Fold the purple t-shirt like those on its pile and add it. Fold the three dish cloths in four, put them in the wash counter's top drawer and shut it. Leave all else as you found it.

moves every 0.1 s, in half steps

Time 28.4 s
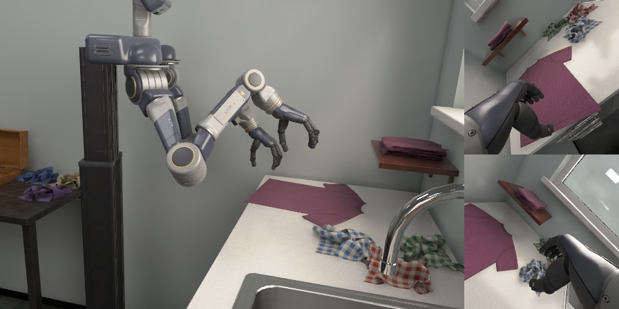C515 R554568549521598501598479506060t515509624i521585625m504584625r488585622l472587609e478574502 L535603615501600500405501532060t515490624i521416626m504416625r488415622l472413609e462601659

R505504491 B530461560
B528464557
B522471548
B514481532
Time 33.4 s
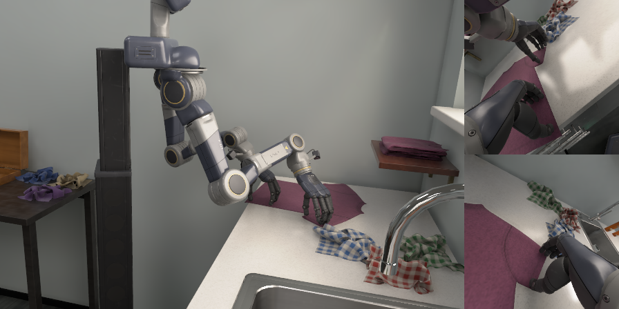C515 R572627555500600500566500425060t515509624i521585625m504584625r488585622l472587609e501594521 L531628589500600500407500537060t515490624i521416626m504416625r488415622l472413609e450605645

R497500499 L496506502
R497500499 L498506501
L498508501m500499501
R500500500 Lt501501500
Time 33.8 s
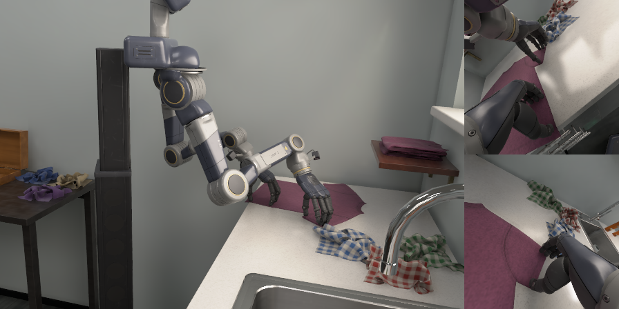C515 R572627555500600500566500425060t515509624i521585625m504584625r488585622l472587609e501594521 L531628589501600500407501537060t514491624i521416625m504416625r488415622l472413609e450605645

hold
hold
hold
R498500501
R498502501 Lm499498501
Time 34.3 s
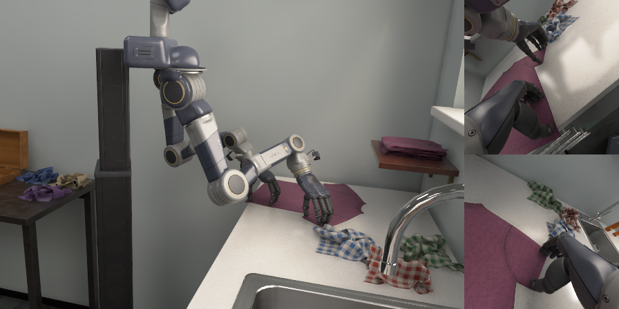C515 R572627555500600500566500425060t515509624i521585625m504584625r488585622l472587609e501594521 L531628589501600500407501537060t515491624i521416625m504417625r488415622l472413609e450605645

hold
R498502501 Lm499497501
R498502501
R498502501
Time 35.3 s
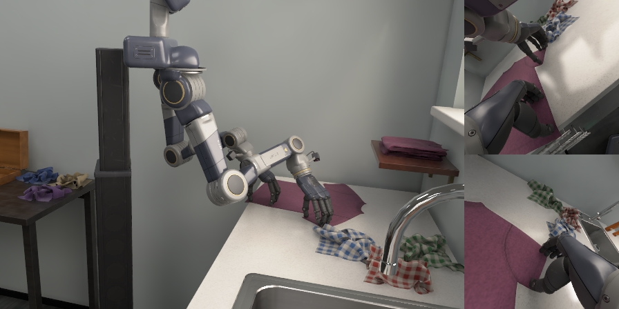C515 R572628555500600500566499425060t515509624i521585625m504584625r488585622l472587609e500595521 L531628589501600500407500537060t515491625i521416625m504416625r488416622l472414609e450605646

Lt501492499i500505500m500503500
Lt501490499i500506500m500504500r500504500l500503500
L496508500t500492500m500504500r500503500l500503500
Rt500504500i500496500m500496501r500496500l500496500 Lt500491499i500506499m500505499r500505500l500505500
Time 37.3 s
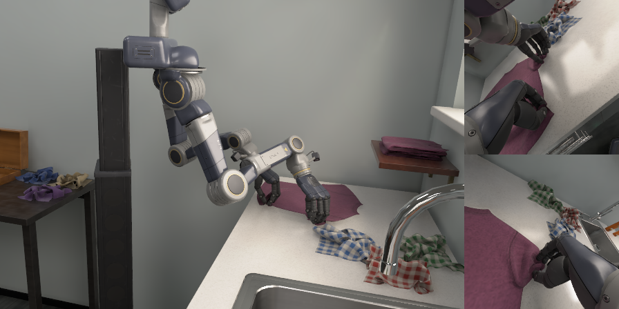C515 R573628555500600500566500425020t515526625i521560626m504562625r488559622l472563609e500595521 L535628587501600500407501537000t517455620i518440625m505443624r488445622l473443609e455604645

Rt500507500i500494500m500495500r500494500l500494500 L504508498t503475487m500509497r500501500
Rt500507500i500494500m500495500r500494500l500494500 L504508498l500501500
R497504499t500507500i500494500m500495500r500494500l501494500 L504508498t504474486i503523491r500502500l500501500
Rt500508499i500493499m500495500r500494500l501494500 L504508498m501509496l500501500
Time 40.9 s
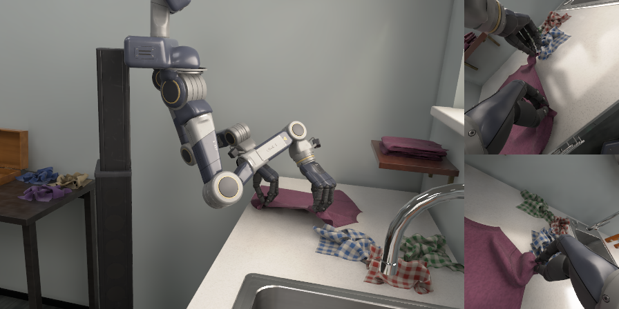C515 R572613541499600500574501433000t516538625i522553626m508550625r488547621l472549609e497593513 L531621570499600500407499537000t519455621i523441627m505446625r488451621l472450609e467600640

R497498490
L497498499
R498498501500500500500
hold
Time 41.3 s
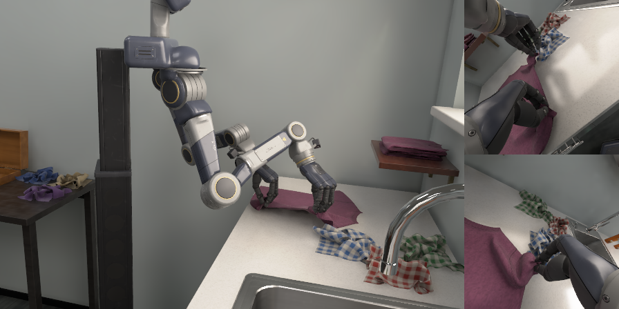C515 R572613540500600500575500433000t516538625i522553626m508550625r488547621l472549609e495594513 L531621569499600500407499537000t519455621i523441627m505446625r488451622l472450609e468600640

R498498501
hold
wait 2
R498494505498498501500 L497498504
R500490509498496501500 L496496506498500501500
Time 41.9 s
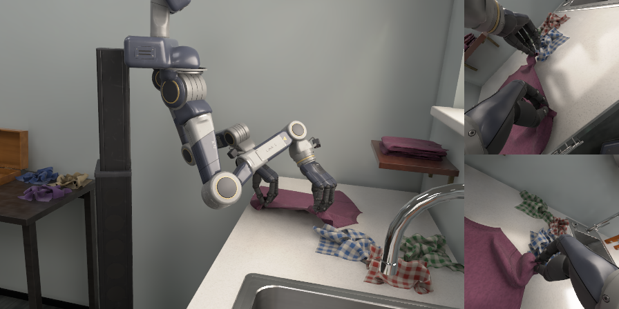C515 R572612540500600499575500434000t516538625i522553626m508550625r488547621l472549609e496593513 L531621569499600500407499537000t519455621i523441627m505446625r488451622l472450609e468600640

R504484513498494501500 L497492508496500502500
R508476521496492502500 L499488512496500502500
R510468529495490503500 L498484514495500503500
R513466536494488505500 L498482519492500502500
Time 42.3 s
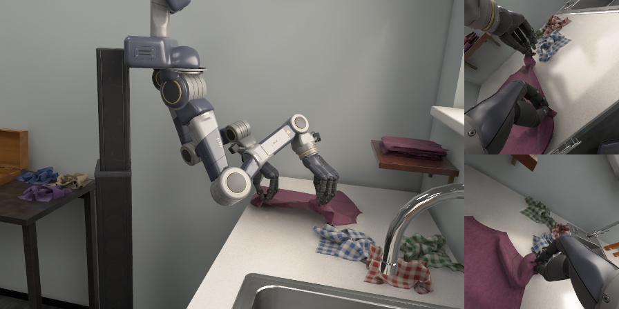C515 R574607545498600497579500439000t516538625i522553626m508550625r488547621l472549609e502590513 L531618571498600496407499537000t519455621i523441627m505446625r488451621l472450609e467600641

R516466541494486505500 L499482521490498503500
R515470544491484504500 L499484521491498504500
R515476544491484504500 L501488524493498504500
R516484546494484505500e544470516 L500492522490500503500
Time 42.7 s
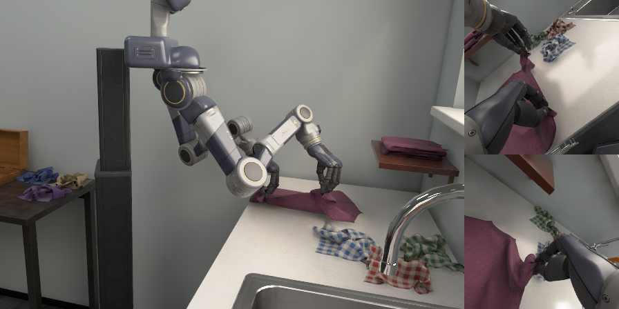C515 R578602554494599490586500449000t516538625i522553626m508550625r488547621l472549609e513584516 L532615575496599490407500536000t519455621i523441627m505446625r488451621l472450609e465601642

R515492548493484504500 L500496522490500503500
R515498548491484504500 L499500525490498503500
R516504550489484505500 L500502527489498505500
R517508554488486503500 L500504527489498505500
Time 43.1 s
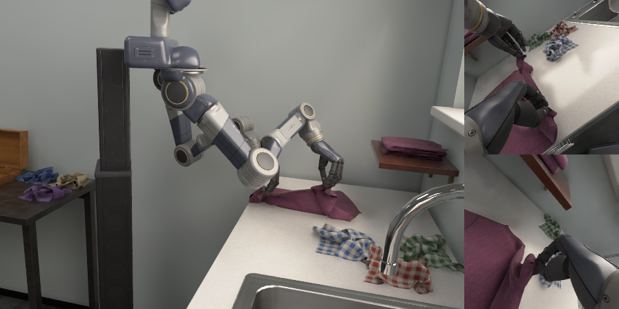C515 R582602564492598482591500459000t516538625i522553626m508550625r488547621l472549609e520579522 L532615580493598481406500535000t519455621i523441627m505446625r488451621l472450609e460603644

R516512555490486503500 L500504527489500505500
R515516553490484503500 L500506527488500503500
R515518548488484503500 L500508527488498503500
R511518546488484503500 L499510525489498505500
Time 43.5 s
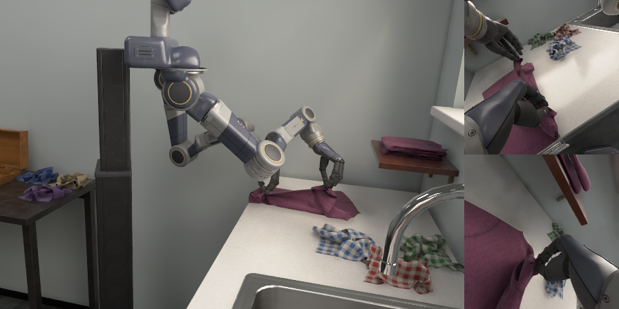C515 R585606575491596472595500470000t516538625i522553626m508550625r488547621l472549609e525576530 L533617586490596473406500534000t519455621i523441627m505446625r488451621l472450609e455604645

R510522544490484503500 L501510524489498505500
R509526540489486501500 L500512522489498505500
R507532537487488502500e511488532 L499512521488500503500
R505536533487488502500 L499514521487500504500
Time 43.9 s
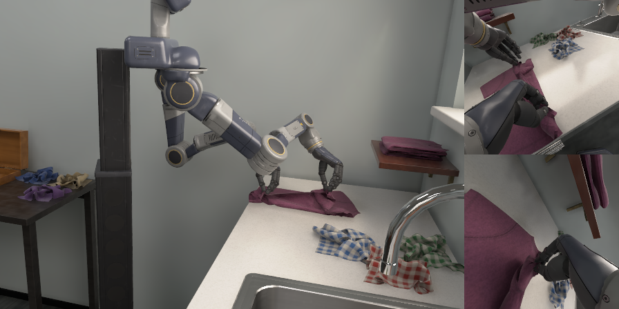C515 R587613584492593463598500480000t516538625i522553626m508550625r488547621l472549609e528574538 L534619590487593464406500533000t519455621i523441627m505446625r488451621l472450609e451605646

R504540531487488502500 L500516518487498506500
R502542528489488501500 L499516516488498503500
R503536521491490500500 L497516512492500502500
R503528514494492501500 L497514508495500503500
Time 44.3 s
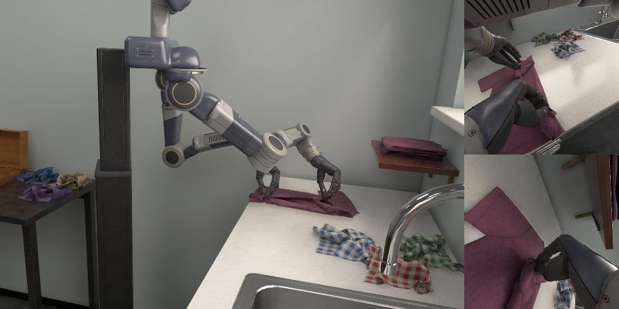C515 R588621589495589455599500488000t516538625i522553626m508550625r488547621l472549609e528574545 L534622593486589457405500533000t519455621i523441627m505446625r488451621l472450609e448605646

R500518509496494500500 L498508505495500503500
R498512505497496499500 L497506504
hold
R500500500 L495502498501500502500
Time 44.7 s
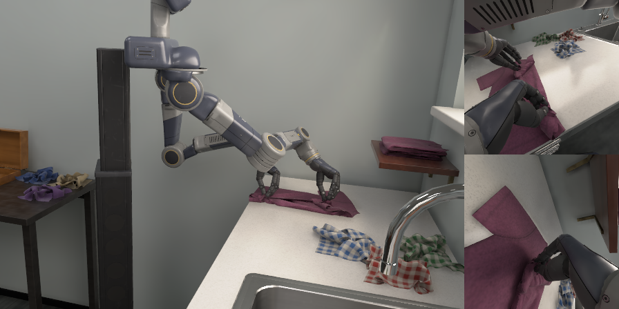C515 R589624590496588453600500490000t516538625i522553626m508550625r488547621l472549609e527574547 L534623594485588455405500532000t519455621i523441627m505446626r488451621l472450609e447605646

hold
hold
R496494497 L496498497
R497490495500502500500 L496496497
R497482488498504501500 L495492494498500501500
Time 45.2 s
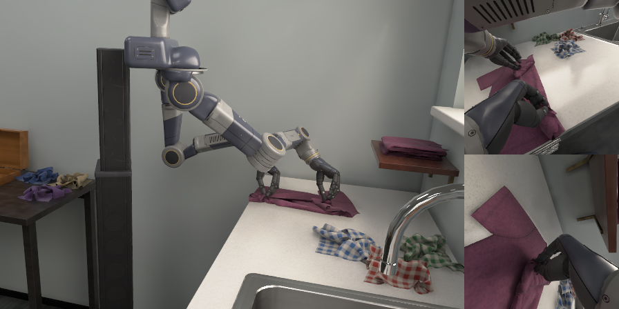C515 R589623589495588453600500490000t516538625i522553626m508550625r488547621l472549609e527574546 L534623594485588455405500532000t519455621i523441627m505446626r488451621l472450609e447605646

R496472482498504501500 L494488492
R495464476498506501500 L492486488498500501500
R492458470497508499500 L490482485496500502500
R492458466496510500500 L491480482496500502500
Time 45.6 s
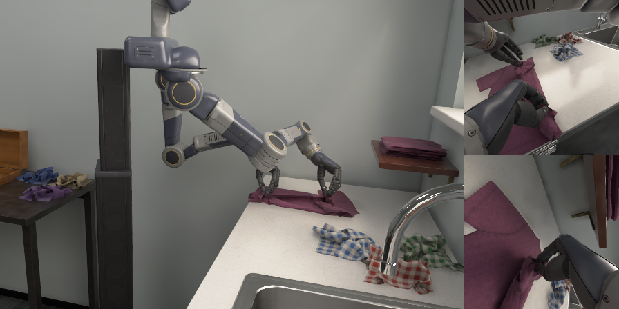C515 R588616585493587452599500486000t516538625i522553626m508550625r488547621l472549609e528573543 L533620592484587453405500532000t519455621i523441627m505446626r488451621l472450609e448605646

R491458460496510502500e509486478 L490482480496502502500
R489462459496510502500 L490486480496502502500t501471483
R489466459494510501500 L489488478496500502500m499511494
R490470456494508501500 L489492474495500503500
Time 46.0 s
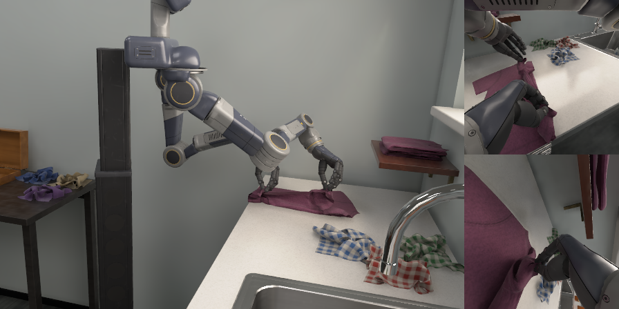C515 R586609577489586450598501479000t516538625i522553626m508550625r488547621l472549609e529571538 L532616588484585451405500532000t519454621i523440627m505446626r488451621l472450609e449605646

R487472451494508501500 L489494472493500504500r500501500
R483476444490508503500 L487496469491500504500t502471483i497527488
R481478438488508503500 L485498465491500504500m502511494
R481482438488508503500 L486500462491500504500
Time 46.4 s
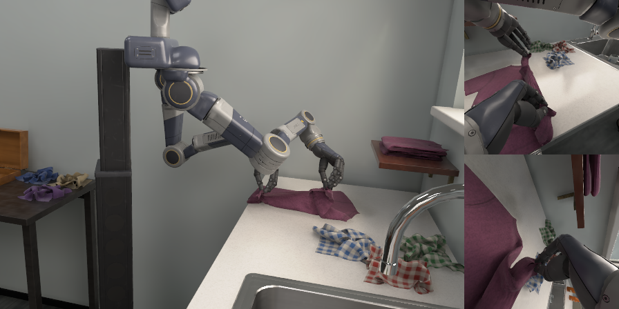C515 R582604565484582445596501474000t516538625i522553626m508550625r488547621l472549609e528572532 L530615581482582445405500532000t518454621i520440627m503446625r487451622l472450609e449605645

R483484446490506503500e502486463 L485500465488500503500t503471483i499528488
R489486474489502501500e534426461 L488502475488500503500
R494492483486502503500e557376475 L492502488487500506500m500512494
R502500499480502505500e545402514 L495504507482502509500t502470482r500501500l500501500
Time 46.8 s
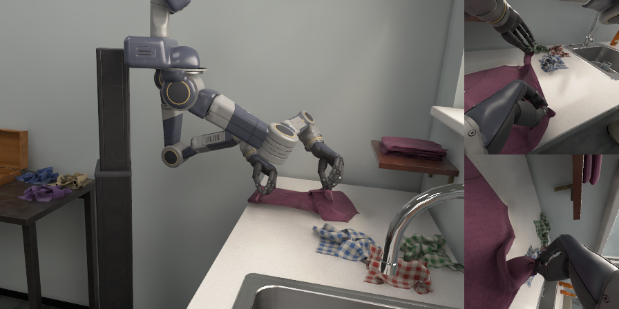C515 R580602558482577438596500472000t516538625i522553626m508550625r488547621l472549609e534558524 L529615576480576438405500531000t518454622i521440627m504446626r487452622l472450609e447605645

R512504530480496505500 L499504525478502509500i498528487
R516506555480490505500 L500506531477500507500
R513508558480488505500 L500506531477500507500
R510512553482488504500 L499508525481500507500
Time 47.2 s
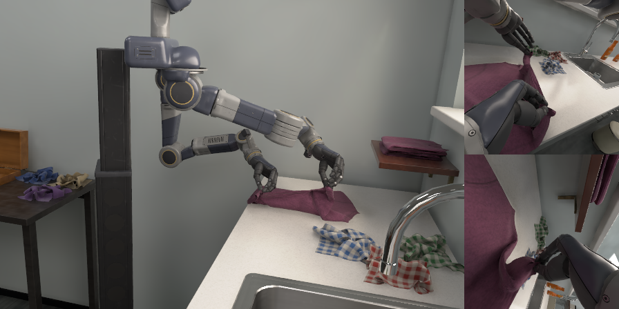C515 R583603566483566427597500477000t516538625i521553626m508550625r488547621l472549609e538553538 L530615581476563426405501532000t519453621i522440627m503446626r487452622l472451609e444605645

R509516545486488503500 L496508520486500507500m502512494
R508516534487490502500 L496508515487502506500
R506514526489494501500 L496508511491502504500
R504510518493496499500 L496506506495500503500
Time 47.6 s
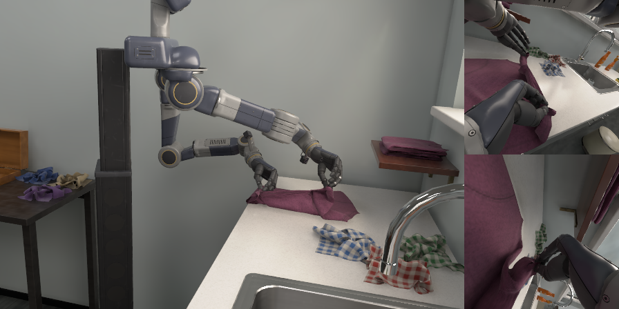C515 R585607574486558420599501484000t516538625i521553626m508550625r488547621l472549609e537554550 L530616585474555420405501531000t520454622i523440627m506446626r487452622l472451609e443605644

R501506511496496500500 L495506503497502504500
L495502498499502503500
hold
L494502496
hold
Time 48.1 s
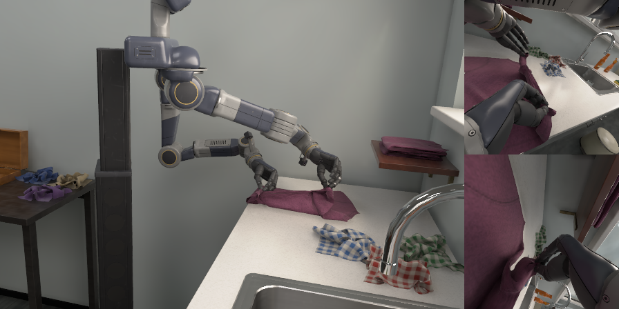C515 R585608576487556418599501485000t516538625i521553626m508550625r488547621l472549609e536555553 L530617585474553419405500531000t520454622i523440627m506446626r487452622l472451609e443605644

hold
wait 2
R505504506499496498500 L494502501498502501500
R512512514497490499500 L494504505
R517518521495486498500e494500528 L494506510496502502500
